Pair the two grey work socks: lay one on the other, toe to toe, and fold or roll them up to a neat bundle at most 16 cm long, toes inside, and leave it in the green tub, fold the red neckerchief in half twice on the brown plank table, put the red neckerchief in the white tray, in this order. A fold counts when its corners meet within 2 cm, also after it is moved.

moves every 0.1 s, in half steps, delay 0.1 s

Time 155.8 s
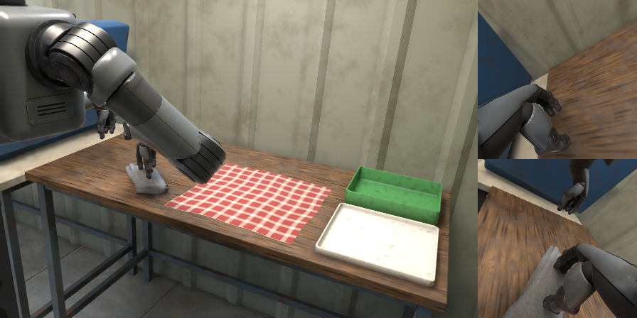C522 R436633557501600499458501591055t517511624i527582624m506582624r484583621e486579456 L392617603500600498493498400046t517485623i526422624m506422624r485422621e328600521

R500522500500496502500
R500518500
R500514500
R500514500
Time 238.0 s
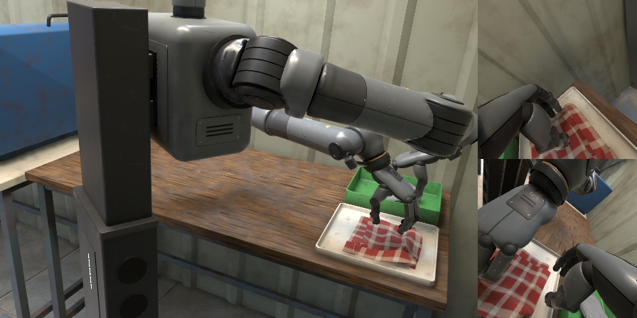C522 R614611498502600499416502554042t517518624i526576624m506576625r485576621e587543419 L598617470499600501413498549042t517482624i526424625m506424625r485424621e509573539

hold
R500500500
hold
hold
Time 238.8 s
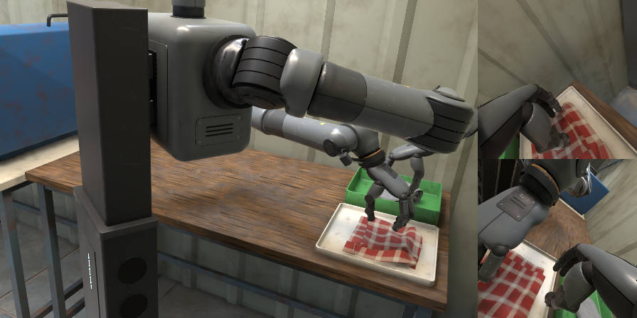C522 R613608500501600499417501555042t517518624i526576624m506576625r485576621e587542419 L596616470498600501413498549042t517482624i526424625m506424625r485424621e507573541

hold
hold
L481516490
L464532479
L451544470
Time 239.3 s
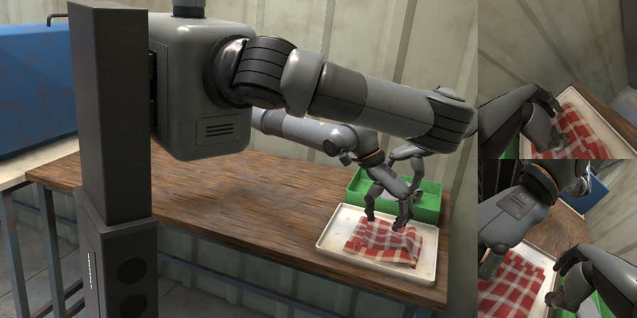C522 R613608500501600499417501555042t517518624i526576624m506576625r485576621e587542419 L594617469498600501413498549042t517482624i526424625m506424625r485424621e506574541

L447548469
L460546480
L482540496
L503534512
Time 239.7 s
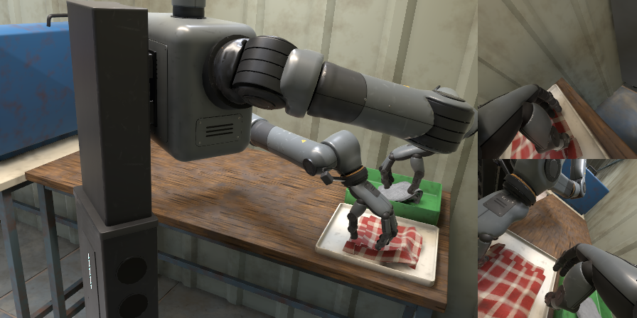C522 R613608500501600499417501555042t517518624i526576624m506576625r485576621e587542419 L585626464499600501413498549042t517482624i526424625m506424625r485424621e501580540

L514530519
L512526517
L507522511
L503514506
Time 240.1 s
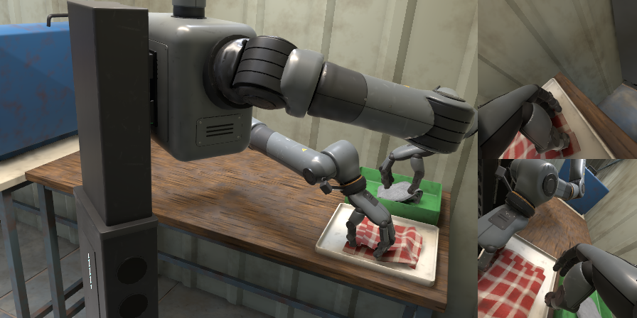C522 R613609500501600499417501555042t517518624i526576624m506576625r485576621e587542419 L587633467498600501413498549042t517482624i526424625m506424625r485424621e500581539

hold
hold
L500498500
L500480500
L496460500
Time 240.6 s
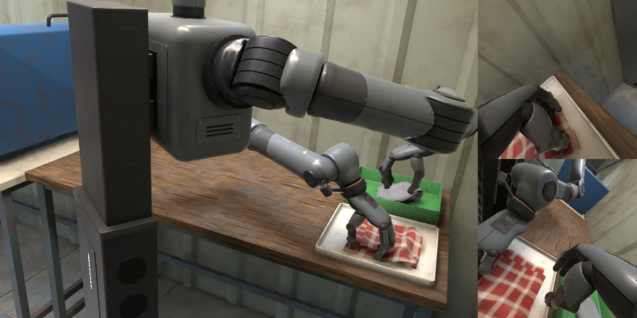C522 R613608500501600499417501555042t517518624i526576624m506576625r485576621e587542419 L587634467498600501413498549042t517482624i526424625m506424625r485424621e500581539

L489448509
L478446520
L463448532
L452452541e471490555
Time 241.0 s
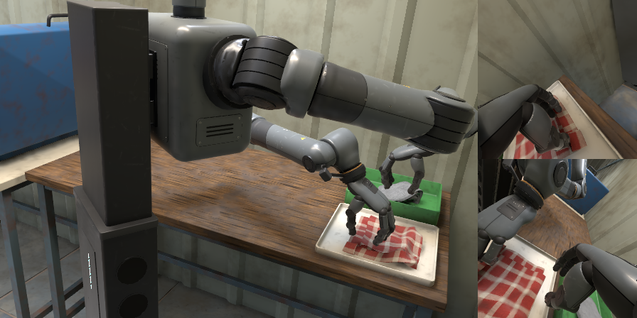C522 R613609500501600499417501555042t517518624i526576624m506576625r485576621e587542419 L585624469499600501413498549042t517482624i526424625m506424625r485424621e499580543

L455464538e472490549
L467474529e477492534
L481488514e488496517
Le499496506
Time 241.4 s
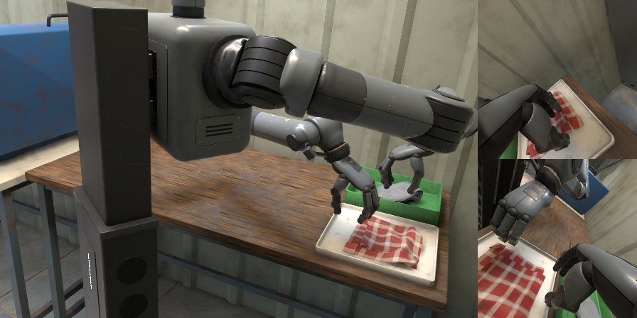C522 R613608500501600499417501555042t517518624i526576624m506576625r485576621e587542419 L576615477499600501413499549042t517482624i526424625m506424625r485424621e493578553

hold
hold
hold
hold
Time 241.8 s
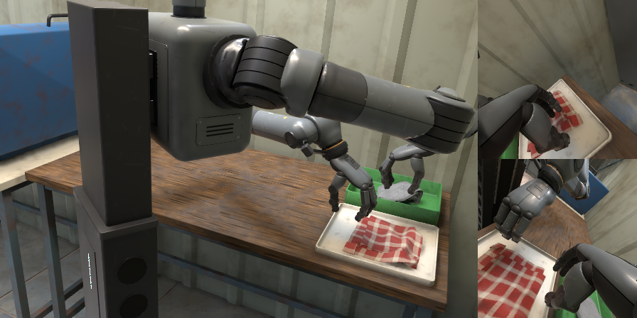C522 R613609500501600499417501555042t517518624i526576624m506576625r485576621e587542419 L575615477498600501413498549042t517482624i526424625m506424625r485424621e493578554

L497522490
L496542480
L493556472
L493560472
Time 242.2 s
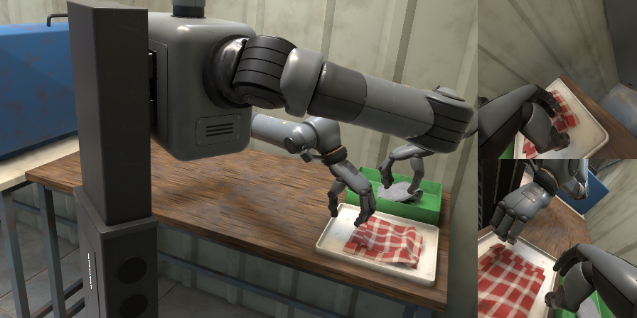C522 R613608500501600499417501555042t517518624i526576624m506576625r485576621e587542419 L575619475498600501413498549042t517482624i526424625m506424625r485424621e492580552

L496552482
L502540496
L504532504
L505528508
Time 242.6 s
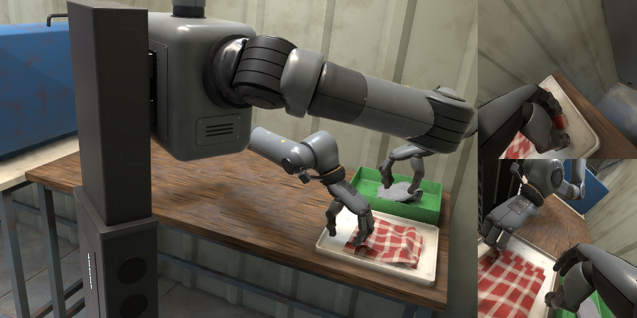C522 R613608500501600499417501555042t517518624i526576624m506576625r485576621e587542419 L575629471498600501413498549042t517482624i526424625m506424625r485424621e491583548

L503524506
L500522504
L500514502
hold
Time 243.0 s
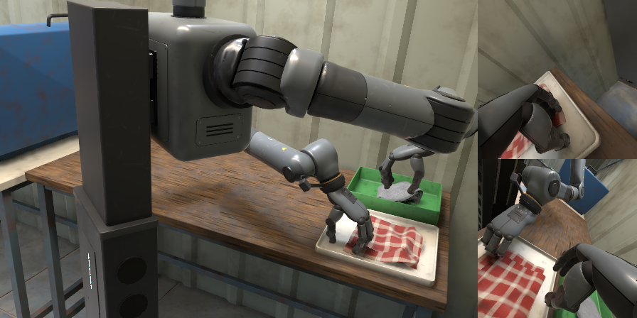C522 R613608500501600499417501555042t517518624i526576624m506576625r485576621e587542419 L576635472498600501413498549042t517482624i526424625m506424625r485424621e490584547

Lm500499500
Lm500498500
hold
hold
Lm500498501
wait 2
L498506502m500498501
L498510502
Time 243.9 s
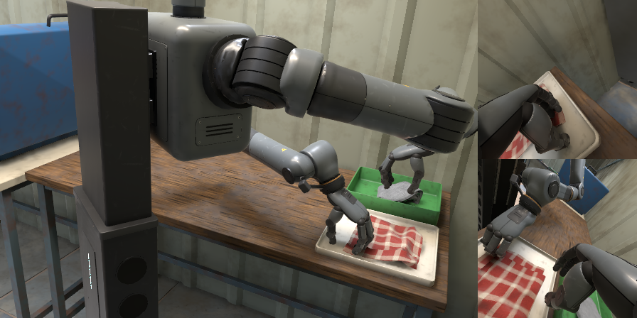C522 R613608500501600499417501555042t517518624i526576624m506576625r485576621e587542419 L576635472499600501413499549042t517482624i526424625m506424624r485424621e490584547

hold
hold
Lm500497502
hold
hold
hold
Lm500496502
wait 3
Lm500495501
hold
hold
L498506502
L500494502
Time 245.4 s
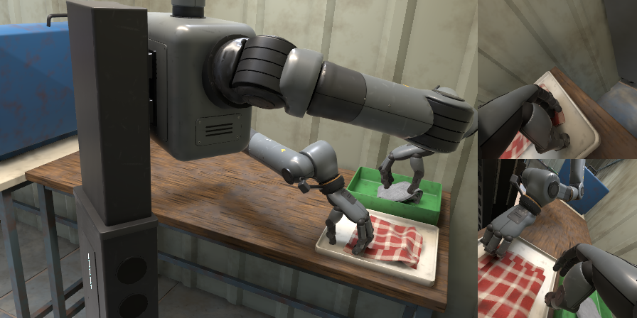C522 R613608500501600499417501555042t517518624i526576624m506576625r485576621e587542419 L576635472499600501413499549042t517482624i526424625m506424624r485424621e490584547

L500478502
L500466502
L498460502m500503499
L497450510
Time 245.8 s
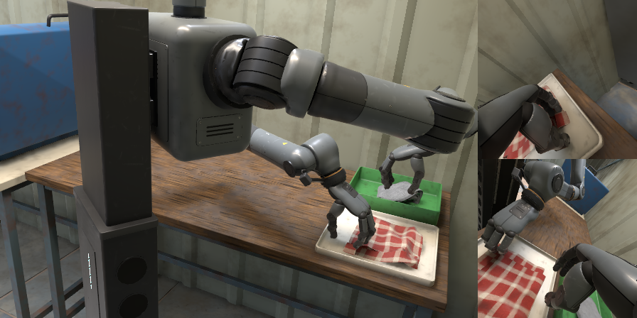C522 R613609500501600499417501555042t517518624i526576624m506576625r485576621e587542419 L576630473499600501413498549044t517482624i526424625m506420626r485424621e491583548

L498440518m500503499e509476527
L498442522e509476529
L500450520e506480524
L499472512e503488514
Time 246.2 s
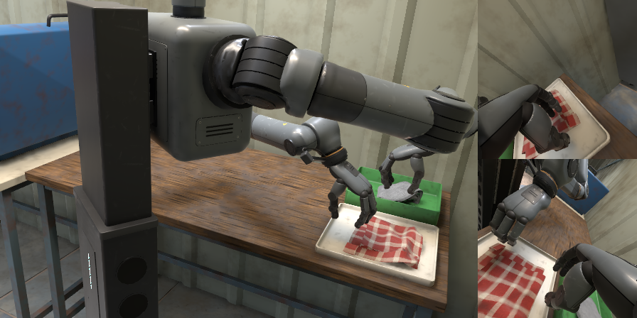C522 R613609500501600499417501555042t517518624i526576624m506576625r485576621e587542419 L575617476499600501413498549042t517482624i526424625m506423624r485424621e492579552

hold
L498500500
hold
R498506500 L502504496
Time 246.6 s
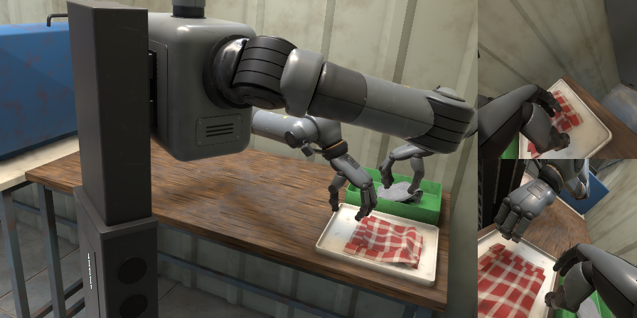C522 R613608500501600499417501555042t517518624i526576624m506576625r485576621e587542419 L575614477498600501413498549042t517482624i526424625m506424624r485424621e493578554

R490526497 L512520483498504500500
R479552490e497512488 L525536468498508500500
R470574485e495520484 L538548454500510500500
R470582485e491526485 L541554448500512498500
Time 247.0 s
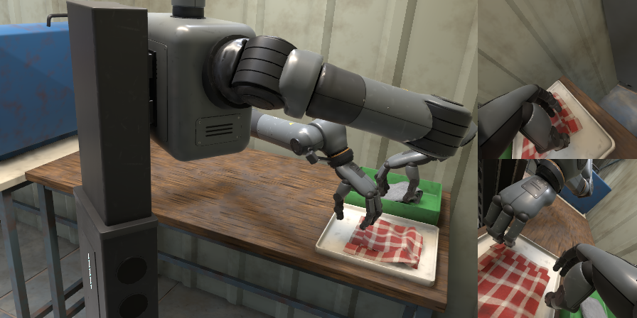C522 R610616499501600499417501555042t517518624i526576624m506576625r485576621e587544418 L579619473498600501415498552042t517482624i526424625m506424624r485424621e495578551

R475574488 L532550459500510498500
R483556494 L520540476500506498500
R490540499 L511532489500504498500
R492534501 L506528497
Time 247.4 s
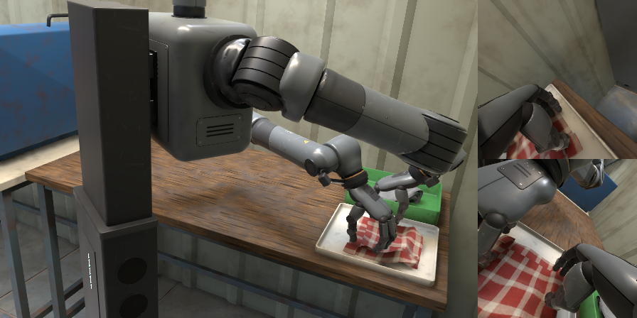C522 R606630496501600499416501555042t517518624i526576624m506576625r485576621e585550417 L586629465498600501418498558042t517482624i526424625m506424624r485424621e501578542

R496532500 L502528502
R500530500 L500528504
R500520500 L500518502
L498508500
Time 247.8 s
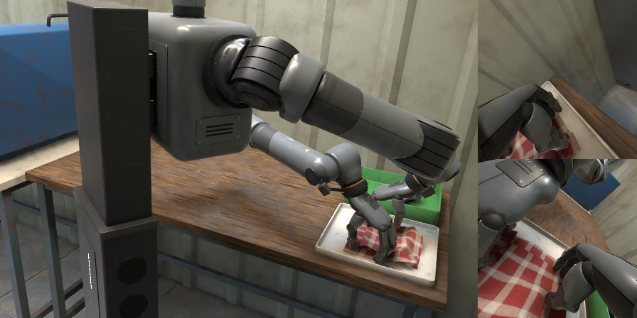C522 R605636496501600499416501555042t517518624i526576624m506576624r485576621e584553419 L587634465499600501419498558042t517482624i526424625m506424624r485424621e501580540

hold
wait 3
Lt500501500
Rm500501501 L502504500
hold
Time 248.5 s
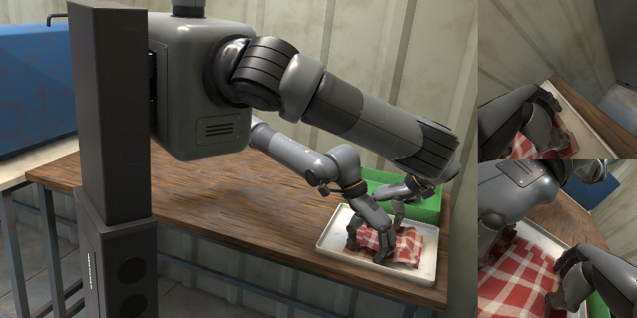C522 R605636496501600499416501555042t517518624i526576624m506576624r485576621e584554419 L586635465499600501419499558042t517482624i526424625m506424624r485424621e501580539

hold
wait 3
L498504502500502500500t500499500
L500504504
Rm500502500 L503504506500504500500
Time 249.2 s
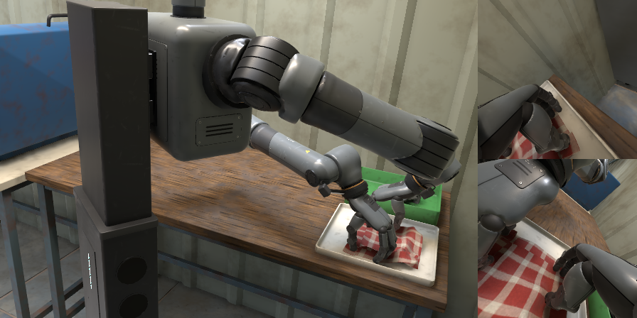C522 R605636496501600499416501555042t517518624i526576624m506576625r485576621e584554419 L587635465499600501419498559043t517483624i526424625m506424624r485424621e501580539

L503504508500506500500
L503504508500508500500
Rm500501501 L503504510500508500500
L503504510500508500500
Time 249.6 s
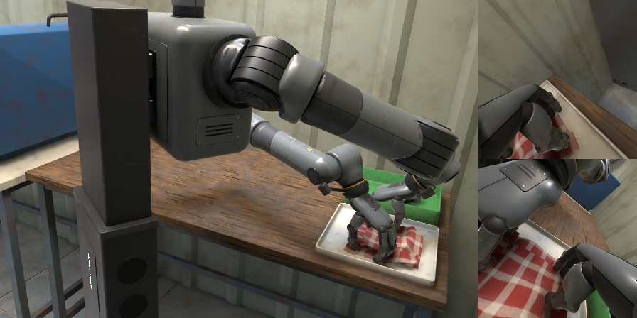C522 R605636496501600499416501555042t517518624i526576624m506576624r485576621e584554419 L587635466499600501422498562042t517482624i526424625m506424624r485424621e502578540

L503504510500508500500
L503504510500508500500
L503504510498508500500
L503504510498508500500
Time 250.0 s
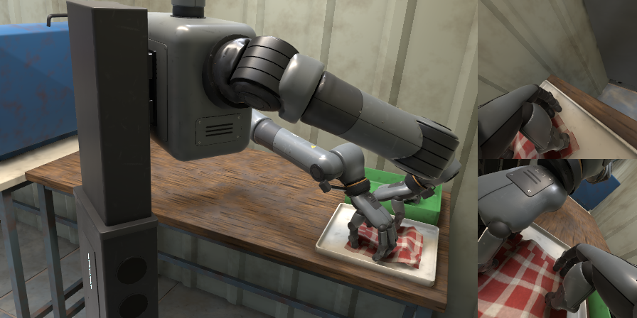C522 R605636496501600499416501555042t517518624i526576624m506576625r485576621e584554419 L588635468498600502425498567042t517482624i526424625m506424624r485424621e503577542

L503504508500508498500
L503504506500506498500t500501500
L500504504500506500500
L500504504
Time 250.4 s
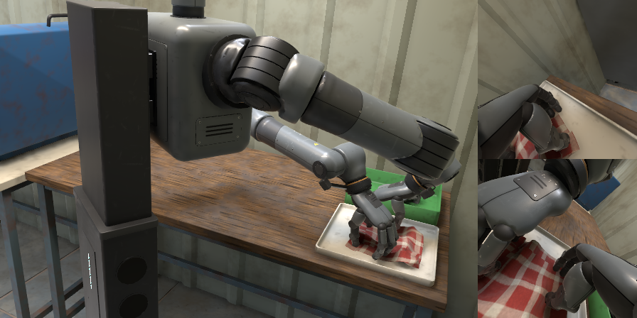C522 R605636496501600499416501555042t517518624i526576624m506576625r485576621e584554419 L588635469499600501429498570042t517482624i526424625m506424624r485424621e504575543

hold
L500504502
hold
hold
L500498500
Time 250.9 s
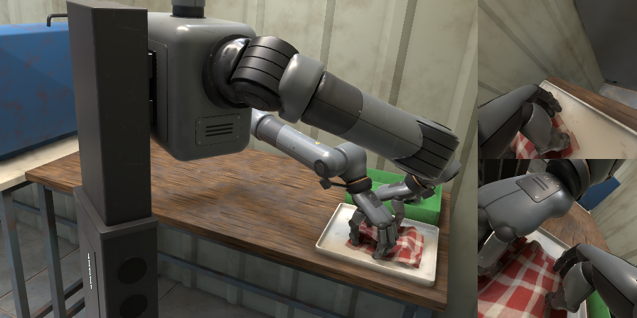C522 R605636496501600499416501555042t517518624i526576624m506576625r485576621e584554419 L588635470499600502430498572042t517482623i526424625m506424624r485424621e504575543

R500502500 L500494500
R500498500 L500490500t499501500
R500494500m500501500 L500484500t499500500
R500476502 L500470500
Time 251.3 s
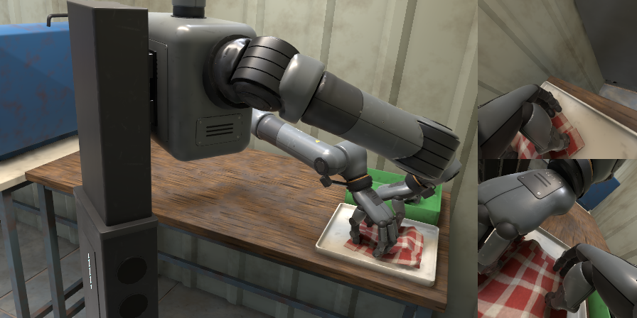C522 R605636496501600499416501555042t517518624i526576624m506577625r485576621e584553418 L589633470499600501430498572043t517483623i526424625m506424624r485424621e504574544

R498456502 L498454502
R500442502m500499500 L495446515496494496500t501500500
R504438502 L489448535493488493500
R509442505 L480468568489478487500
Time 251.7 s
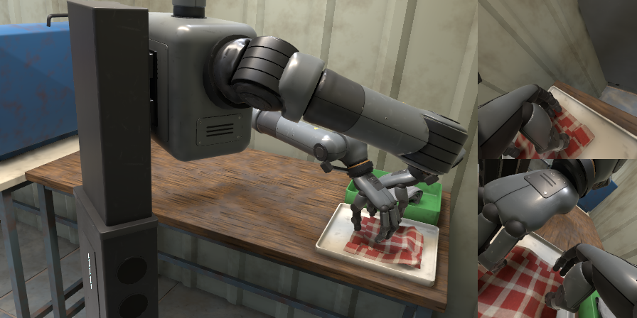C522 R606626496501600499416501555042t517518624i526576624m506577625r485576621e585550416 L588623472501600500428501569043t517483623i526424625m506424624r485424621e504573547

R513452509 L473490593484468483500
R513464509 L470506603484464479500
R515468509e507478507 L469510601486464477500
R515472507 L471516595488466477500
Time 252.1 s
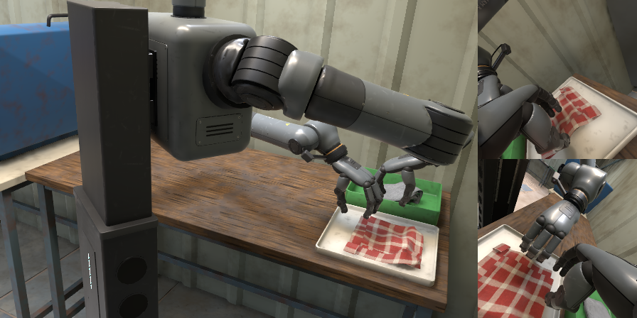C522 R609616498501600499417501555042t517518624i526576624m506576625r485576621e586546415 L583620491515598491415518550043t517483623i526424625m506424624r485424621e485579559

R515476507 L472520591490468479500
R513480507 L474522587492468479500
R511484507 L476524583494470478500
R509488505 L478522568496476482500
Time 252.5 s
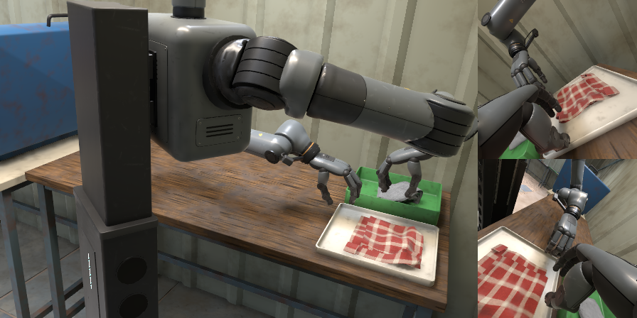C522 R612610499501600499417501555042t517518624i526576624m506576625r485576621e587543418 L578623510533594490410535527043t517483623i526424625m506424624r485424621e461587559

R506492503 L483518550499482488500
R504498502 L492512525499490494500
L499508508
hold
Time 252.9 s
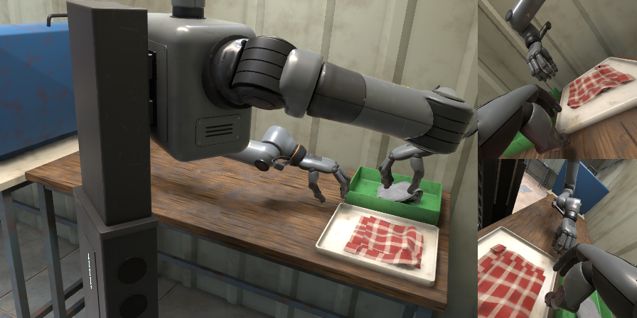C522 R613608500501600499416501555042t517518624i526576624m506576625r485576621e587542419 L576625519541591492411542517043t517483623i526424625m506424624r485424621e449591554

hold
R498506504498486498500t500497500i500503500m500503500r500503500 L490496479504504504500
R499514506496470496500t500491500i501509500m500509500r499508500 L482490456509508509500
R499520508491458495500t500486500i501514501m500514500r499513500 L478486438513512513500
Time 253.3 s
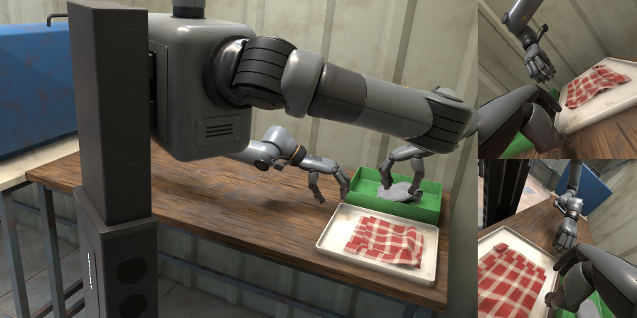C522 R613609500502600498413502549045t517516624i526577624m506578625r485578621e587543421 L575625516539592493410540520043t517483623i526424625m506424624r485424621e449591554

R501524510491450495500t500485500i501515500m500514500r499514500 L475486428515514515500
R499524510491448493500r499510500 L477486422518516516500
R497524506491448491500e494492561 L479488424518516516500
R494524505491448491500i500501500e491494549 L489494425517516514500
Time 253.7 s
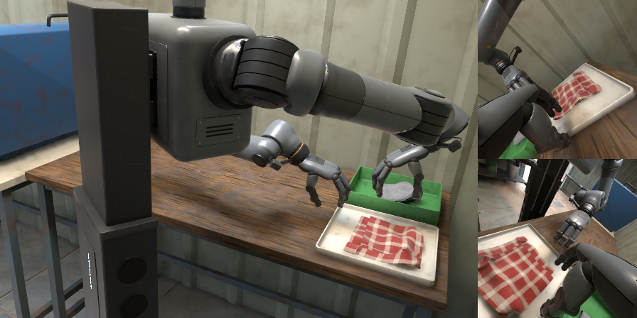C522 R613614502507600494401508514076t517500624i528593625m506593625r483593621e586544434 L570622501528596501409526533043t517483623i526424625m506424624r485424621e455591554

R490526501493448491500m500501500e491502535 L501500428519516514500
R486528497495448490500e496504518 L514508430519516514500
R485528493495448488500 L524514433521516512500
R483528492495450488500 L528518435521516510500
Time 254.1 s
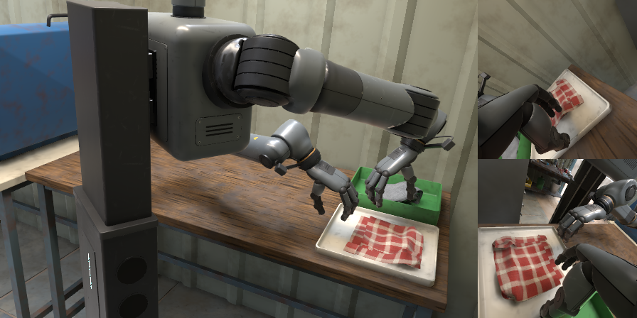C522 R612619502517598494404515475078t517499624i528594625m506594625r483594621e584544442 L570622486519597513412511546043t517483623i526424625m506424624r485424621e470591550

R481528490497452490500 L530518439519518510500
R483530492499460492500 L526522451515514509500
R487532493499472494500 L517526466511510505500
R492532497500484496500 L510528483506508501500
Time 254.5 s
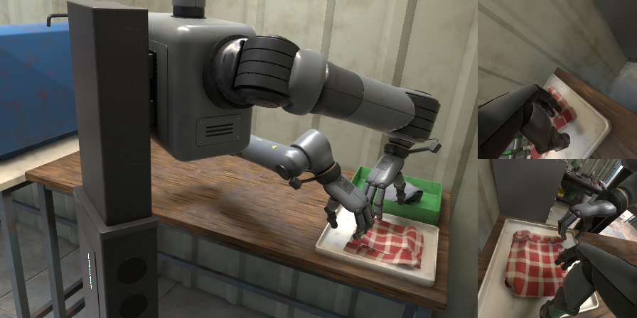C522 R609625500524597499419520445078t517499624i528594625m506594625r483594621e584546441 L576626475514596524418498557043t517483623i526424625m506424624r485424621e486589542

R494532499 L504530496
R496530498500498500500 L502530502500504500500
R498528498 L500528502
R500518498 L500518502
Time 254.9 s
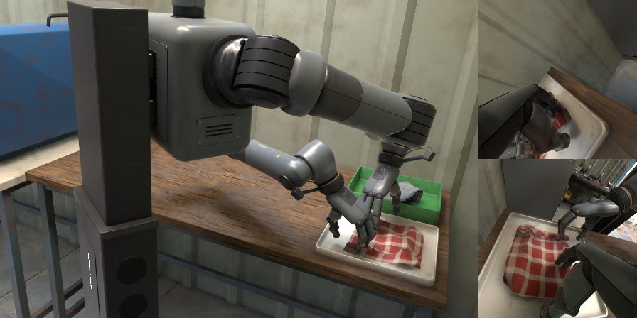C522 R608631499525597500422520441078t517499624i528594625m506594625r483594621e583549441 L577633474515596526420496560043t517483623i526424625m506424624r485424621e488589539

Le503496506
hold
hold
hold
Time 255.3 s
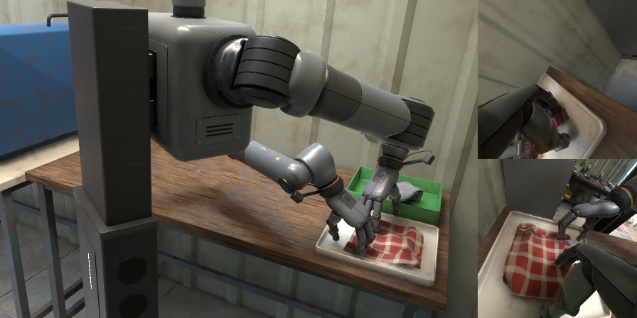C522 R608633499525597500422521441078t517499624i528594625m506594625r483594621e583550442 L577634474515596526420496560043t517483623i526424625m506424624r485424621e488589540

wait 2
R500504500
hold
R498504502 L498504500
R500504502
R500504500
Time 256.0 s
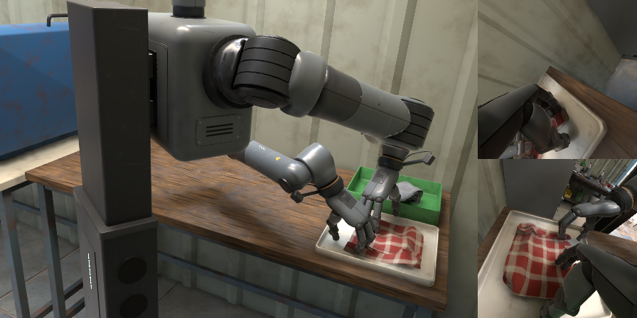C522 R608633499525597500422521441078t517499624i528594625m506594625r483594621e583550442 L577634474515596526420496560043t517483623i526424625m506424624r485424621e488589540

R500504500 L500502502
L502504504500502500500
L503504506500504500500
L505502510500504500500
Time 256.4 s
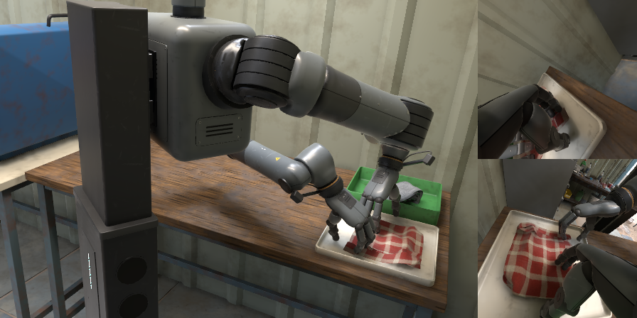C522 R608633499525597500422520441078t517499624i528594625m506594625r483594621e582550442 L578634474515596525420497560042t517483623i526424625m506424624r485424621e488589540

R500506500m500500499 L505502510500506500500
L505502510500506500500
R500504500 L505502510500506500500
L505502512500508500500
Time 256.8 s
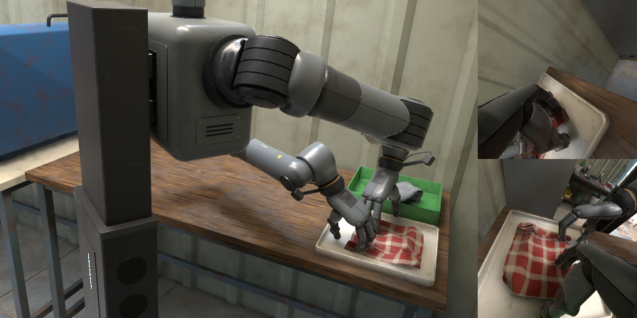C522 R608633499525597500422520441078t517499624i528594625m506594624r483594621e582550442 L579634476516596525423497563042t517483623i526424625m506424624r485424621e488588542

Rm500501501 L505502510500508500500
L505500510500506500500
L505502512500506500500
L505502510500506500500
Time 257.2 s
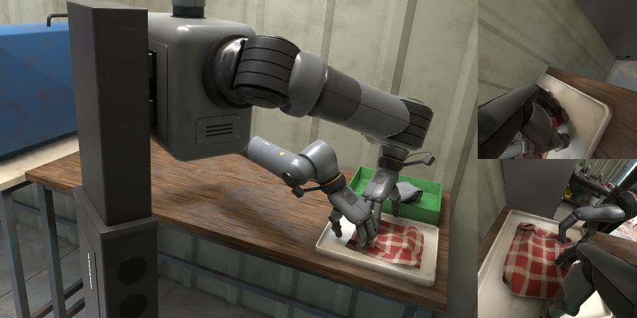C522 R608633499525597500422520441078t517499624i528594625m506594624r483594621e582550442 L580634478517596524426496567042t517483623i526424625m506424624r485424621e489586544

L503502508500504500500
L503500506500504500500
L502502504496502504500
L502504504489500511500
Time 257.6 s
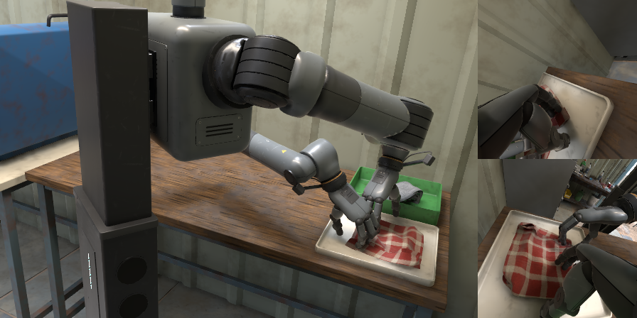C522 R608633499525597500422520441078t517499624i528594625m506594624r483594621e582550442 L581634480518596523429497570042t517483623i526424625m506424624r485424621e489585546

L505502506483498516500
L505502506482498518500
L504504504482500520500
L502504504480500520500
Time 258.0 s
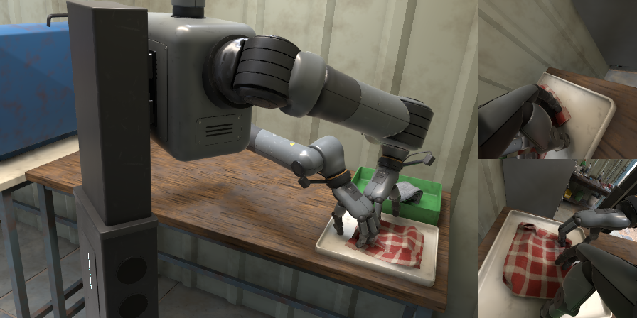C522 R608633499525597500422520441078t517499624i528594625m506594624r483594621e582550442 L581634480508599513429497570042t517483623i526424625m506424624r485424621e491583547

L502502504482498518500
L502504504483498516500
L502502504485500513500
Rr500501499 L502502504487500513500
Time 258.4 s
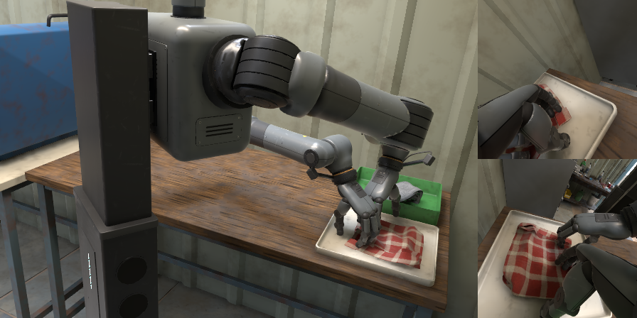C522 R608633499525597500422520441078t517499624i528594625m506594624r483594621e582550442 L581634480495600500429497570042t517483623i526424625m506424624r485424621e493581548

L500504502491500511500m500500501
Rm500501501 L500506500
hold
Rr500500501
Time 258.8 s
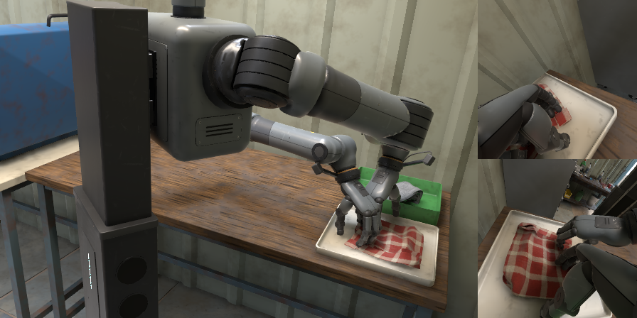C522 R608633499525597500422520441078t517499624i528594625m506594625r483594620e582550442 L582634480488599493429497571042t517483623i526424625m506424624r485424621e495580548

R500506502
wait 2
Rm500502500r500499500
Lm500498500
R500504500 L498510500r500499499
R500502502 Lm500498501
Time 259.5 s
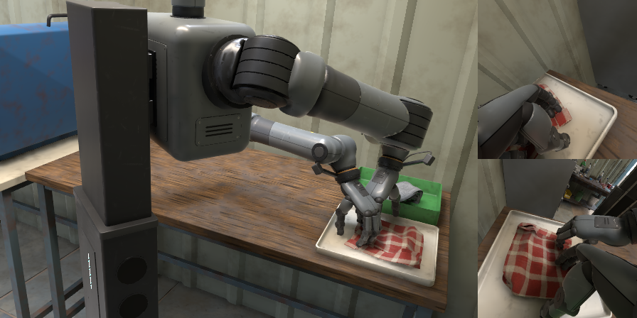C522 R608633499525597500422520441078t517499624i528594625m506594625r483594621e582550442 L581634480488599493429497571042t517483623i526424625m506424624r485424621e495581548

R502504504
R503504506
R503504508m500501500 Lr500500501
R505504510
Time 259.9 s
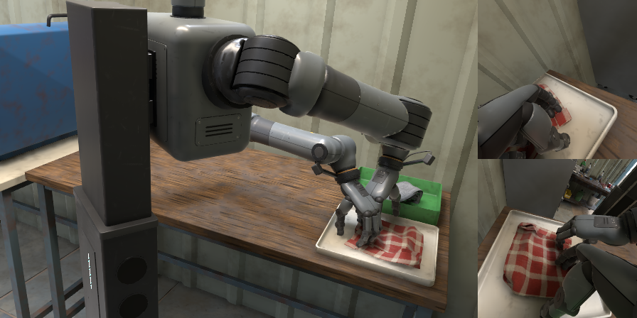C522 R608633500525597500422520441079t517499624i528594625m506595625r483594621e582550443 L582634480488599493429497571042t517483623i526424625m506425624r485423620e495581548

R505504512
R505504512m500499500 Lm500497501
R505504512
R507504511m500498500
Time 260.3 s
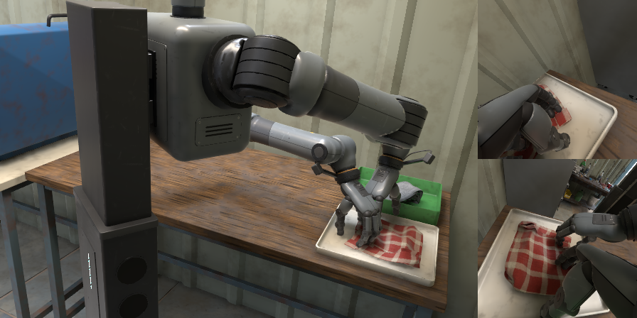C522 R609633501525597500422520441079t517499624i528594625m506596624r483594621e581551445 L582634480489599493429497571042t517483623i526424625m506425624r485424621e495581548

R507502511
R505502512m500498500
R505504510 Lm500497502
R505504508
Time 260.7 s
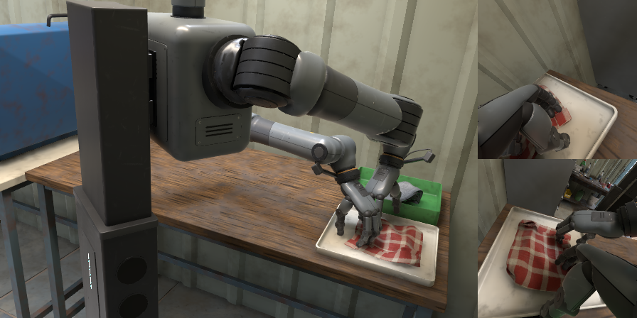C522 R610633504525597500422520441078t517499624i528594625m506595624r483594621e580551448 L582634480489599492429497571042t517483623i526424625m506424624r485424621e495581548

R503502506
R503504506m500498500
hold
Lm500496501
